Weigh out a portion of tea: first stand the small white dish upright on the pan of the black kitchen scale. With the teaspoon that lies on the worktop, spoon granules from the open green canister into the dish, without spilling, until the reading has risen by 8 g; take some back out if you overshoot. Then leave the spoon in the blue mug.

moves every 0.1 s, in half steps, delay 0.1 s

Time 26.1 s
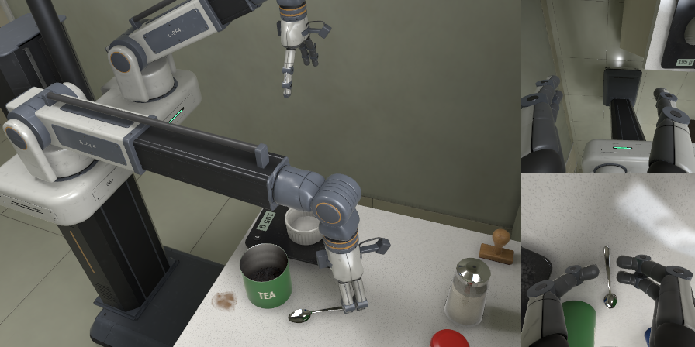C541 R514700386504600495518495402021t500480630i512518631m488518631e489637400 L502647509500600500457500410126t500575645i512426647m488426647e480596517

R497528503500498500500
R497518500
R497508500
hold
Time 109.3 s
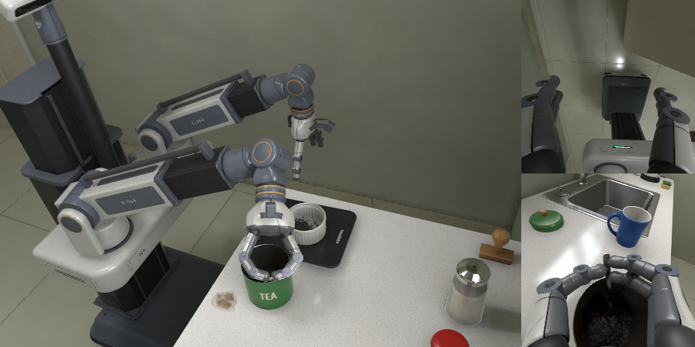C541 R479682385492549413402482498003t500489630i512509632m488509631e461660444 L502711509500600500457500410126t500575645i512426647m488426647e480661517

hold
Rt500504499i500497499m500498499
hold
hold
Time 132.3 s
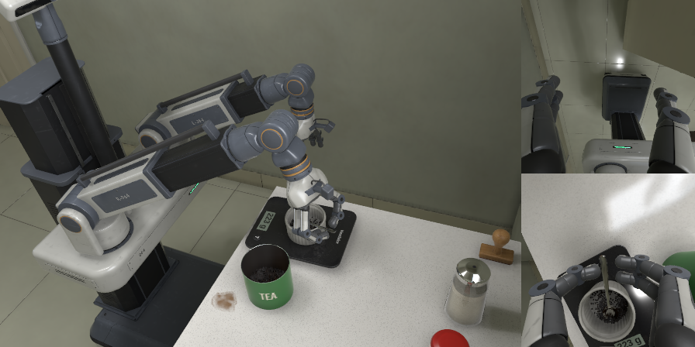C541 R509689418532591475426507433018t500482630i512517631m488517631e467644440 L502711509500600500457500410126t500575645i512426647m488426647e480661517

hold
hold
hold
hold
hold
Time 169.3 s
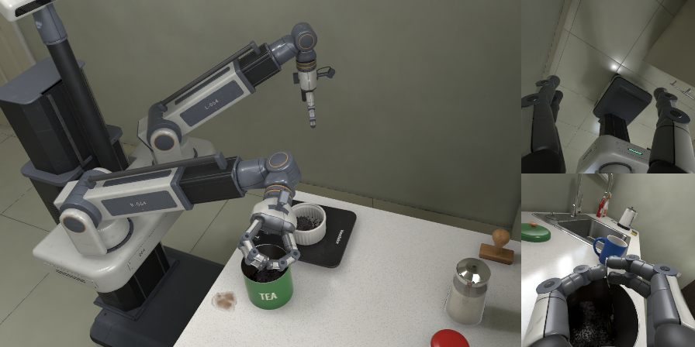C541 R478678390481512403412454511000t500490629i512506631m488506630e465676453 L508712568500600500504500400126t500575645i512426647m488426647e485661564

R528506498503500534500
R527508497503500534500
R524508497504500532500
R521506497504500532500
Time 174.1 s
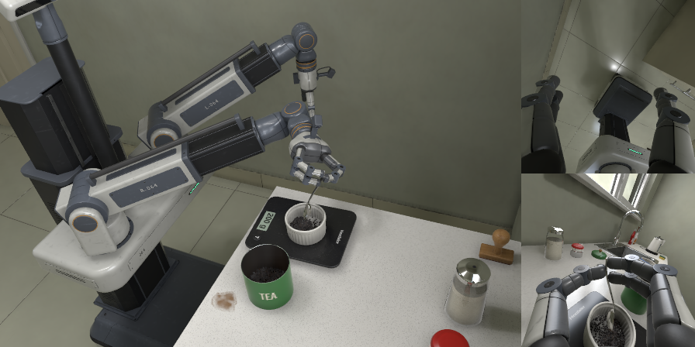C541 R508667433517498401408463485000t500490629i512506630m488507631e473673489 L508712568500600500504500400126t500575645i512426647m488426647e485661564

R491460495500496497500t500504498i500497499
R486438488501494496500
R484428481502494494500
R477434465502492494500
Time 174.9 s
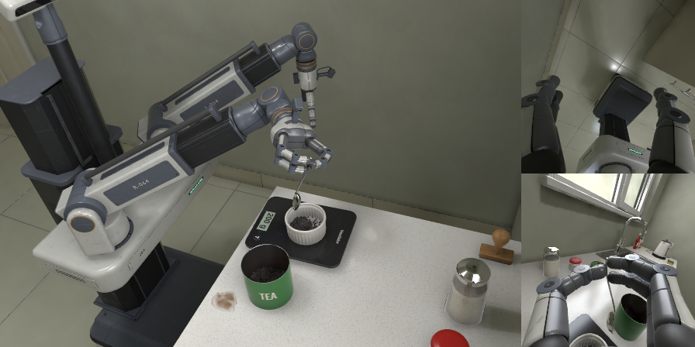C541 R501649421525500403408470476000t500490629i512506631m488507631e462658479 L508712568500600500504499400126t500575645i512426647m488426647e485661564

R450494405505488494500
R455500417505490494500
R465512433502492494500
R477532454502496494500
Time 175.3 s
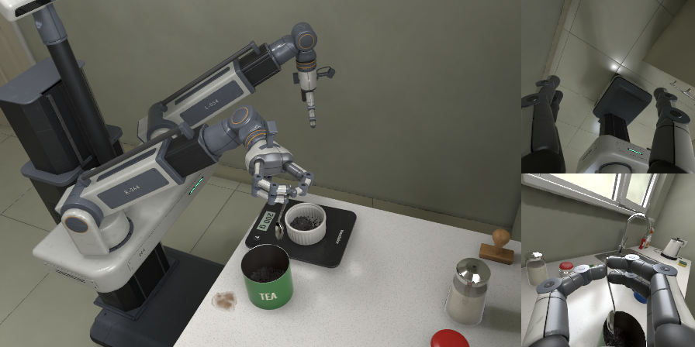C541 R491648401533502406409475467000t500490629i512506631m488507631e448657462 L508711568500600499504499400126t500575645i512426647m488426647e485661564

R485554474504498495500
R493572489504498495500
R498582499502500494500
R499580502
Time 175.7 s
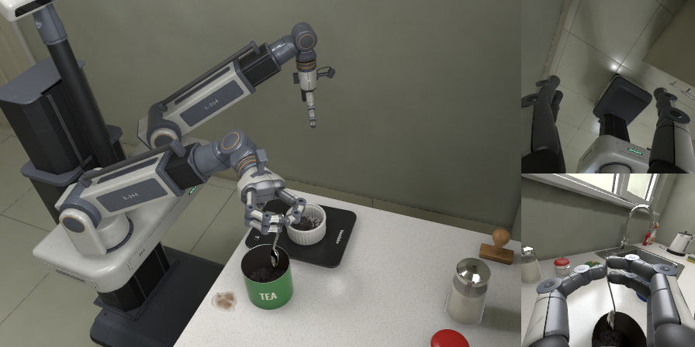C541 R488659395536502407409480464000t500490629i512506631m488507631e443666456 L508711568500600500504500400126t500575645i512426647m488426647e485661564

R499572502501500498500
R500552500
R500534500500500506500
R502520501497500516500
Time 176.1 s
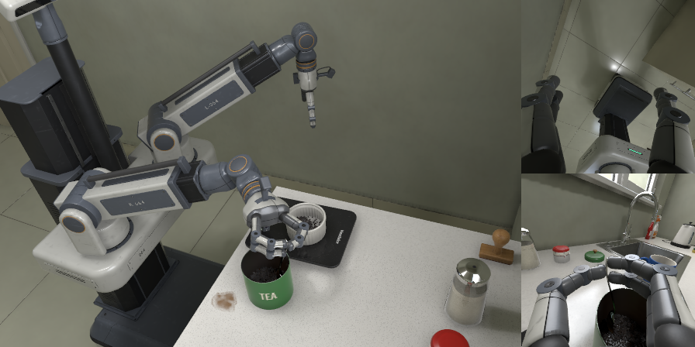C541 R488674395536502407408482465000t500490629i512506631m488507631e442679456 L508711568500600500504500400126t500575645i512426647m488426647e485661564

R502512501495500525500
R496506499496502526500
R488506495498502524500
R479504490501502517500
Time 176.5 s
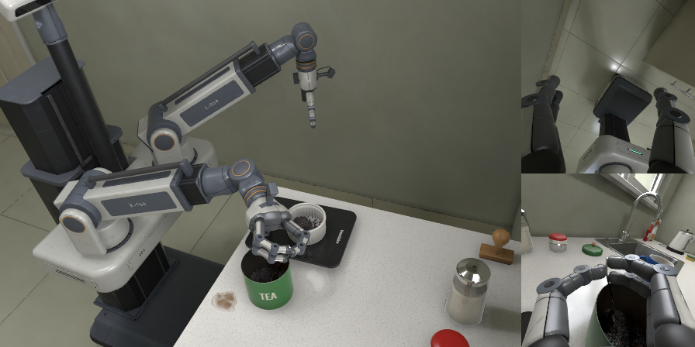C541 R488678395535505406412467466000t500490629i512506631m488507631e443680456 L508712568500600500504500400126t500575645i512426647m488426647e485661564

R470500485506504508500
R468496485507502501500
R469496487507502495500
R474496491507502495500
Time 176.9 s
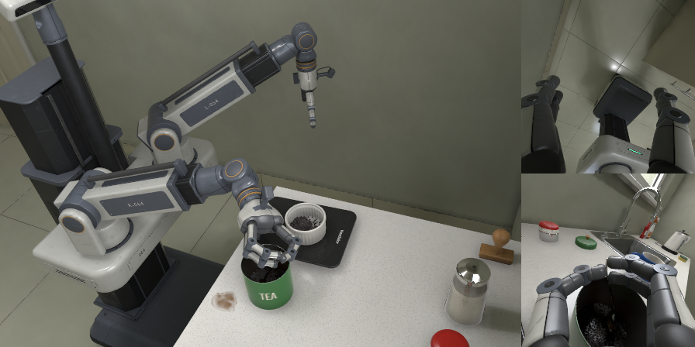C541 R483679392533510406414461466000t500490629i512506631m488507631e439679455 L508712568500600500504500400126t500575645i512426647m488426647e485661564

R478496492505502497500
hold
R494498498501500498500
hold
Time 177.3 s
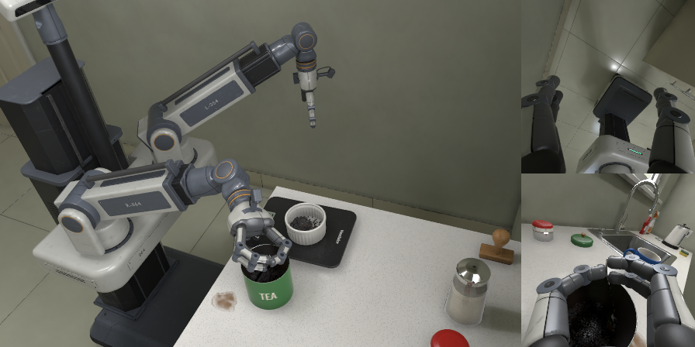C541 R479679391532512406413465466000t500490629i512506631m488507631e436678454 L508711568500600500504500400126t500575645i512426647m488426647e485661564

hold
hold
hold
hold
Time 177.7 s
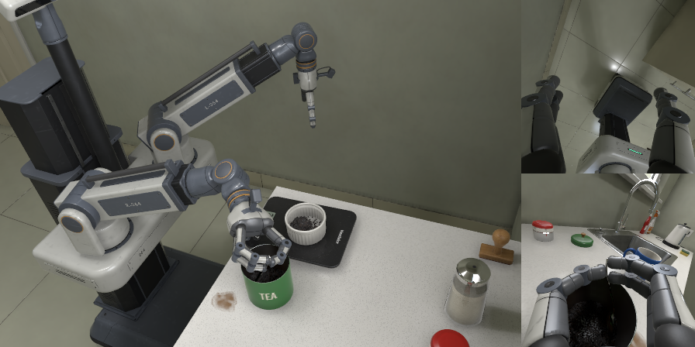C541 R479679390532513406413465465000t500490629i512506631m488507631e435677454 L508711568500600500504500400126t500575645i512426647m488426647e485661564

hold
hold
hold
hold
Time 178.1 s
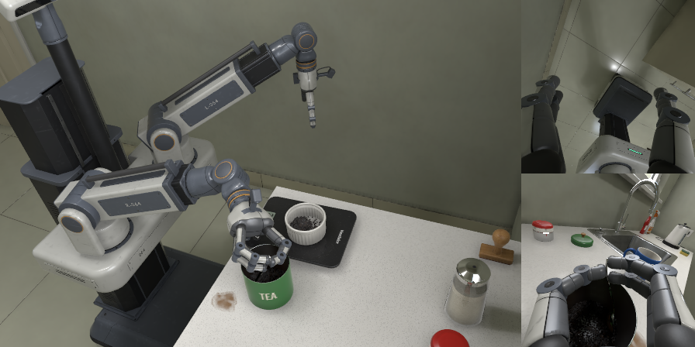C541 R479679391532513406413465465000t500490629i512506631m488507631e436677454 L508711568500600500504500400126t500575645i512426647m488426647e485661564

hold
hold
hold
hold
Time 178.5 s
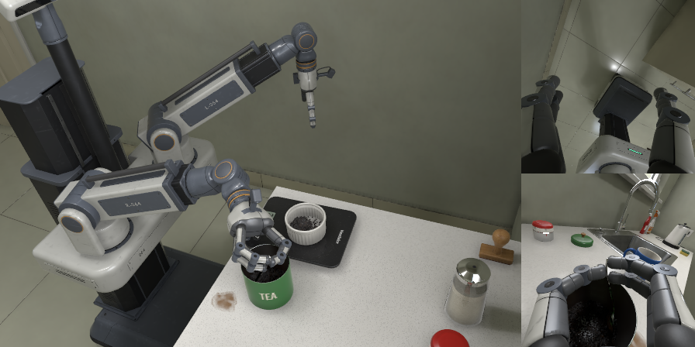C541 R479679391532513406413465465000t500490629i512506631m488507631e436678454 L508711568500600500504500400126t500575645i512426647m488426647e485661564

hold
hold
hold
hold
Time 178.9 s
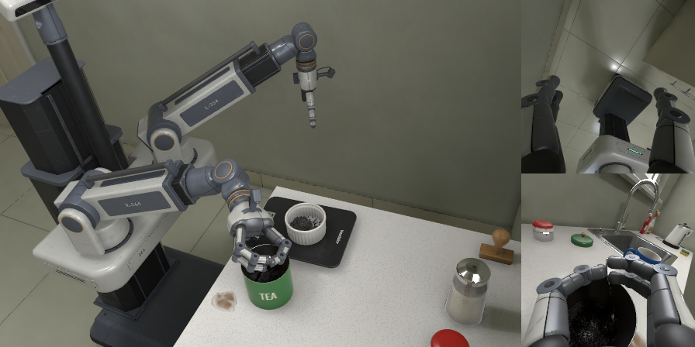C541 R479679391532513406413465465000t500490629i512506631m488507631e436677454 L508711568500600500504500400126t500575645i512426647m488426647e485661564

hold
Rt500503498m500496498
hold
hold
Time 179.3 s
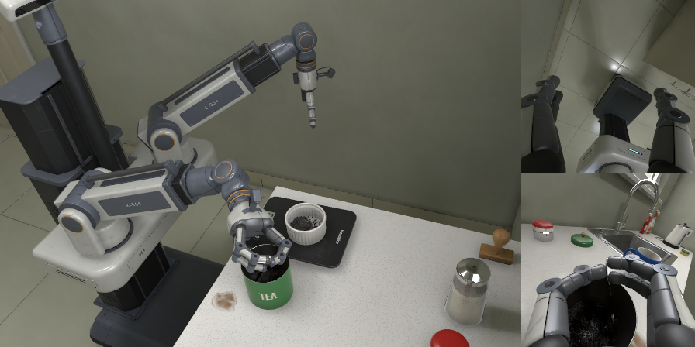C541 R479679391532513406413465465000t500490629i512506631m488507631e436677454 L508711568500600500504500400126t500575645i512426647m488426647e485661564

hold
hold
hold
hold
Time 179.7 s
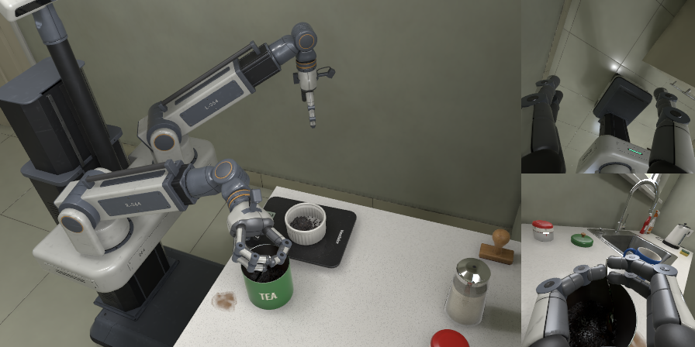C541 R479679391532513406413465465000t500490629i512506631m488506631e436678454 L508711568500600500504500400126t500575645i512426647m488426647e485661564

hold
hold
hold
hold
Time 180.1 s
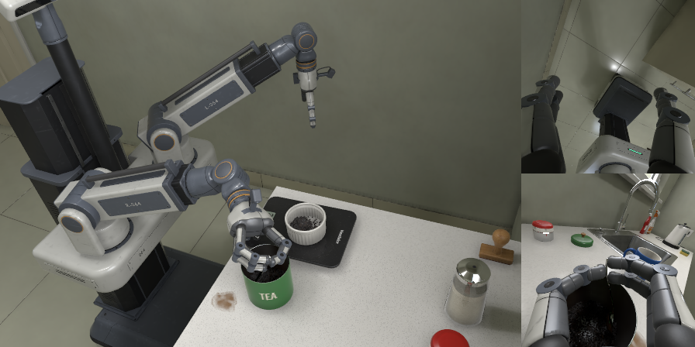C541 R479679391532513406413465465000t500490629i512506631m488506631e436678454 L508711568500600500504500400126t500575645i512426647m488426647e485661564

hold
hold
hold
hold
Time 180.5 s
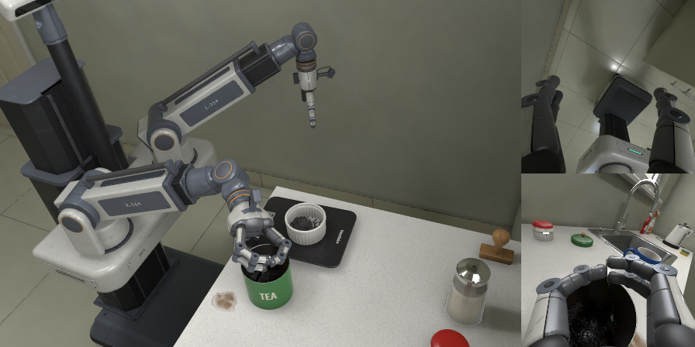C541 R479679391532513406413465465000t500490629i512506631m488506631e436678454 L508711568500600500504500400126t500575645i512426647m488426647e485661564

hold
hold
hold
hold
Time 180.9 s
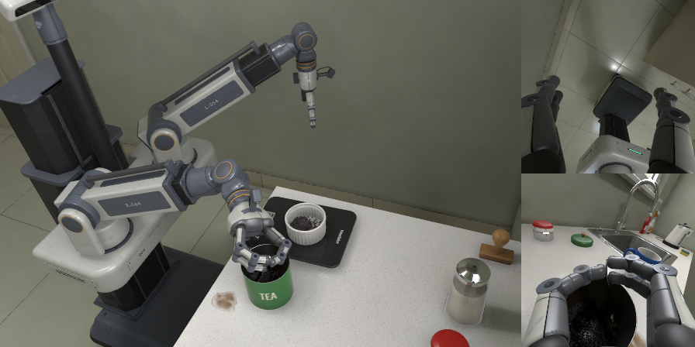C541 R479679391532513406413465465000t500490629i512506631m488506631e436678454 L508711568500600500504500400126t500575645i512426647m488426647e485661564

hold
hold
hold
hold
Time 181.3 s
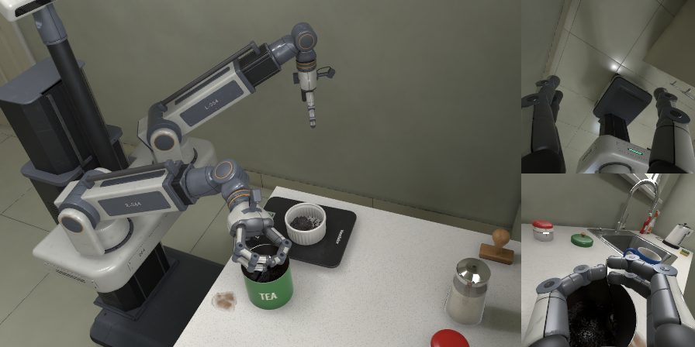C541 R479679391532513406413465465000t500490629i512506631m488506631e436678454 L508711568500600500504500400126t500575645i512426647m488426647e485661564

hold
hold
hold
hold
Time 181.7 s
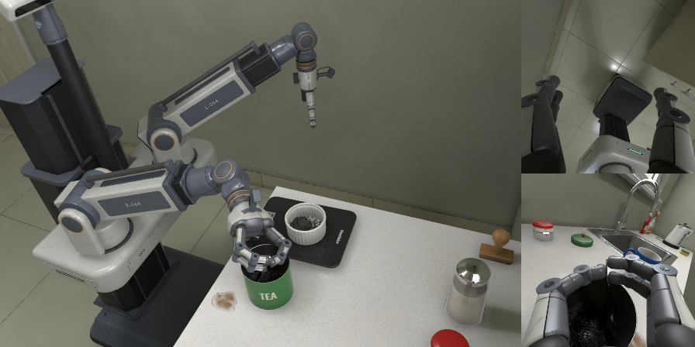C541 R479679391532513406413465465000t500490629i512506631m488506631e436678454 L508711568500600500504500400126t500575645i512426647m488426647e485661564

hold
hold
hold
hold
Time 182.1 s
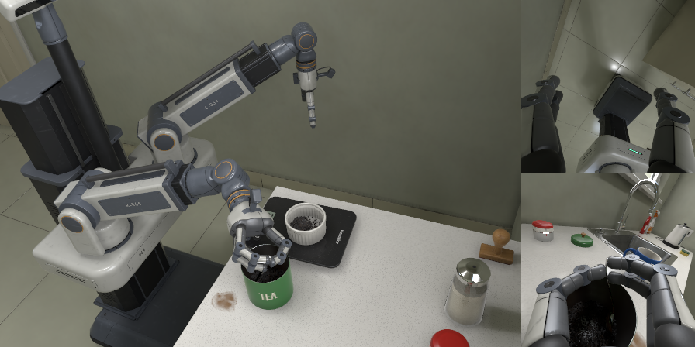C541 R479679391532513406413465465000t500490629i512506631m488506631e436678454 L508711568500600500504500400126t500575645i512426647m488426647e485661564

hold
R500498500
R503498500500502503500
R507498501499502510500
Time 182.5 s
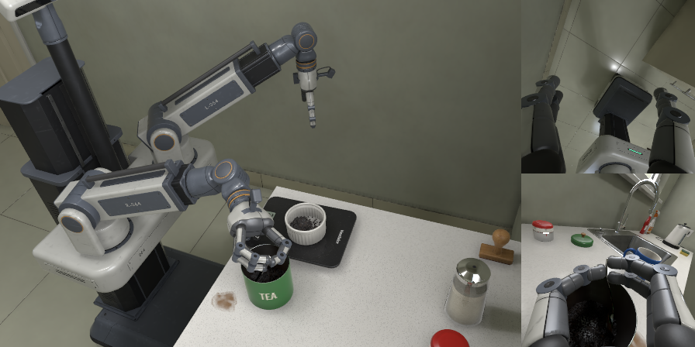C541 R479679391532513406413465465000t500490629i512506631m488506631e436677454 L508711568500600500504500400126t500575645i512426647m488426647e485661564

R515496505496502517500
R520496507492500522500
R523500510488500526500
R524504512485500530500
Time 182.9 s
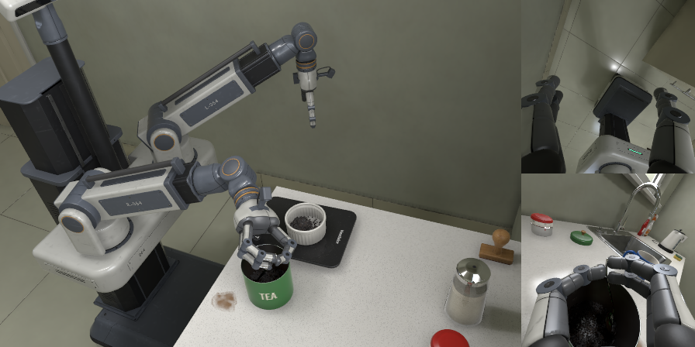C541 R482679391530513405417454468000t500490629i512506631m488506631e440677454 L508712568500600500504500400126t500575645i512426647m488426647e485661564

R525506514487500531500
R525508511487500531500
R523506510487500531500
R519504508488500529500
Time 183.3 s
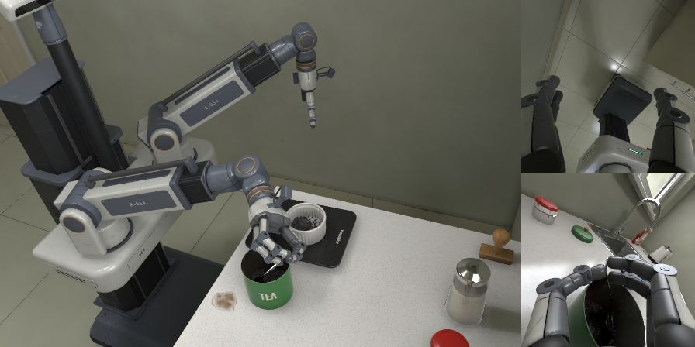C541 R488680394527510404430434473000t500490629i512506631m488506631e447679457 L508711568500600500504500400126t500575645i512426647m488426647e485661564

R515498507488500526500
R515496507489500525500
R515494507489500525500
R513494506489500525500
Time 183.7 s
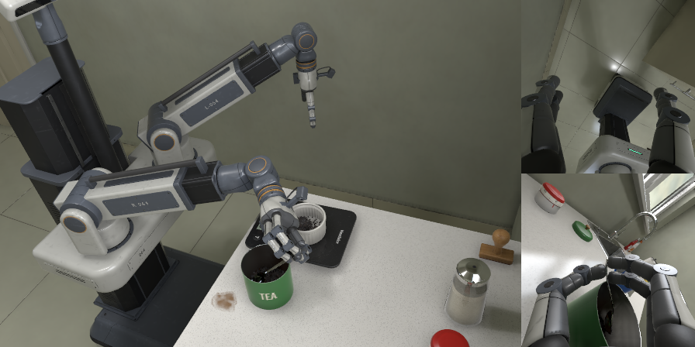C541 R492681395525507403446419480000t500490629i512506631m488506631e452681458 L508712568500600500504500400126t500575645i512426647m488426647e485661564

R513492506489500525500
R515488507486500525500
R516486509486500525500
R515482510486500522500
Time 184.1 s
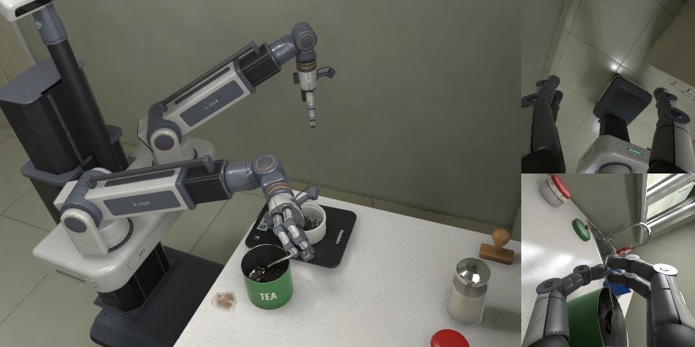C541 R495679397524503403462408488000t500490629i512506631m488506630e456682459 L508712568500600500504500400126t500575645i512426647m488426647e485661564

R512476510486498520500
R508470509487498518500
R507470511487498515500
R510474519488496511500
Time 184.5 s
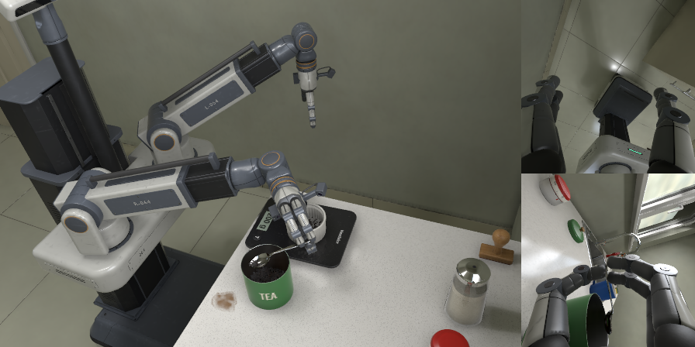C541 R498675399525497403477403497000t500490629i512506631m488506630e458681461 L508712568500600500504500400126t500575645i512426647m488426647e485661564

R518484534492494506500
R527492549497494503500
R535500564499494502500
R541502575500492500500
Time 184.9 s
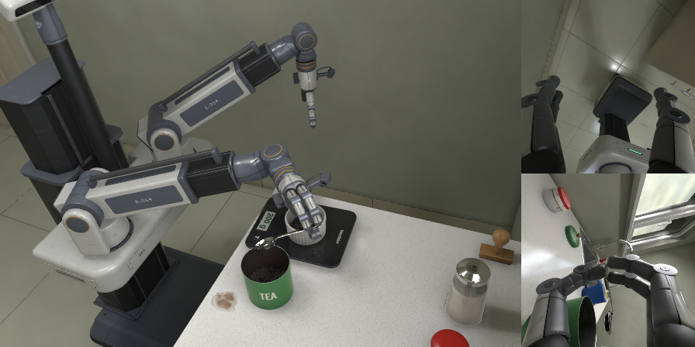C541 R502671406528493404483401502000t500490629i512506631m488506630e460680466 L508712568500600500504500400126t500575645i512426647m488426647e485661564

R544502577500492500500
R544502577500492500500
R544504577501492498500
R544502577500492497500
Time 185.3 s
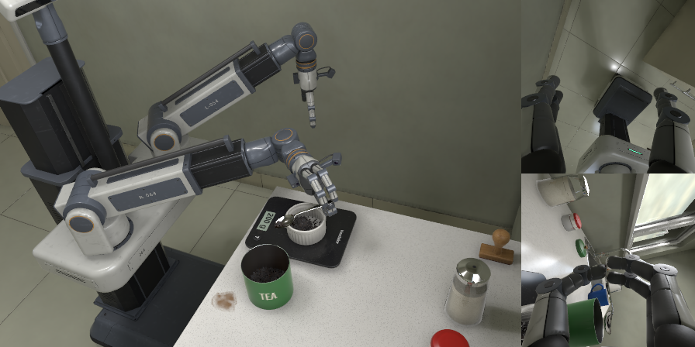C541 R512672423534493406483401501000t500490629i512506631m488506630e467680478 L508712568500600500504500400126t500575645i512426647m488426647e485661564

R540502571500494497500
R533506560501494498500
R522510539502494494500
R510514525505496488500
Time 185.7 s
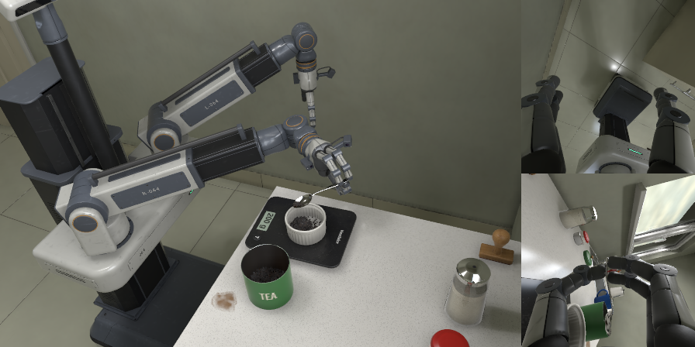C541 R521673438538493408482402500000t500490629i512506631m488506630e473681490 L508712568500600500504500400126t500575645i512426647m488426647e485661564

R501516508508498481500
R494512500510500477500
R488502495515500470500
R484490494517498465500
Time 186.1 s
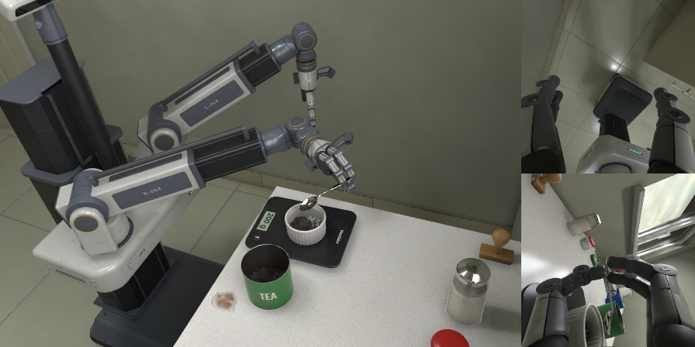C541 R523677441539493408469405495000t500490629i512506631m488506630e474684493 L508712568500600500504500400126t500575645i512426647m488426647e485661564

R481482492518498463500
R479480490520500462500
R479478490520500462500
R478474489519500459500
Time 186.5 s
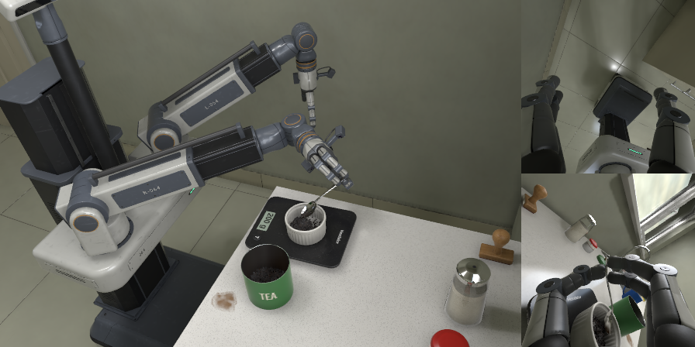C541 R519675440538495408445418482000t500490629i512506631m488506630e471681492 L508712568500600500504500400126t500575645i512426647m488426647e485661564

R476472488519498459500
R475474489519498459500
R474476488520500462500
R475482489519500466500
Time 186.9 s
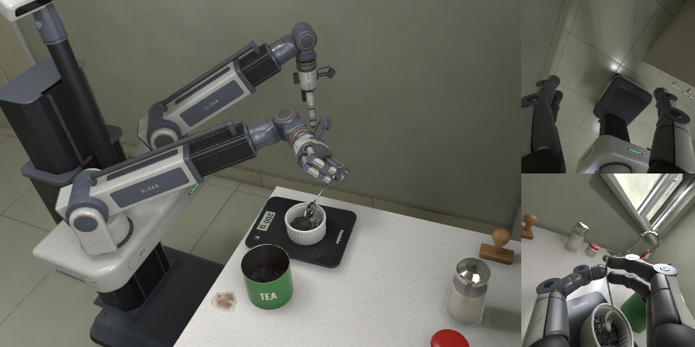C541 R515669437537497407424442471000t500490629i512506631m488506630e467676490 L508712568500600500504500400126t500575645i512426647m488426647e485661564

R479486490513500472500t500503499i500496497
R485490493508500481500
R491494495
hold
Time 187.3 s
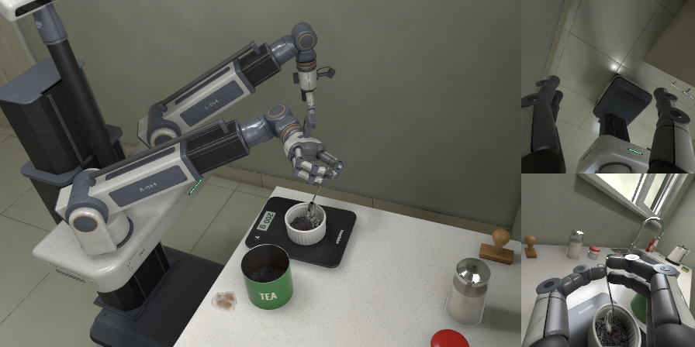C541 R511667435537499407414463466000t500490629i512506630m488506630e464673488 L508712568500600500504500400126t500575645i512426647m488426647e485661564

R498498499500500500500
hold
hold
R497480497501502498500
